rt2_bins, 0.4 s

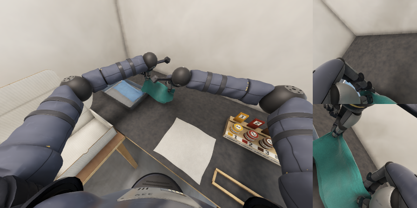R 595 -28 1017, 12 2 -99, 98 13 12, 0, tips 17 42 123, 24 55 125, 6 53 124, -10 43 56, -22 42 51. L 702 119 1017, 10 6 -99, -90 -43 -12, 0, tips 14 -38 124, 25 -48 125, 6 -50 125, -10 -43 56, -22 -42 51. Base. Head 5 50. Camera 127 7 1436, 64 6 -77, 9 -100 0

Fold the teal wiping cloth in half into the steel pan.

0 132 161 134 132 120 146 255 128 128 128 128 128 128 128 128 128 128 128 128 128 128 128 137 157 134 131 124 151 255 128 128 128 128 128 128 128 128 128 128 128 128 128 128 128 128 128 128 128 128
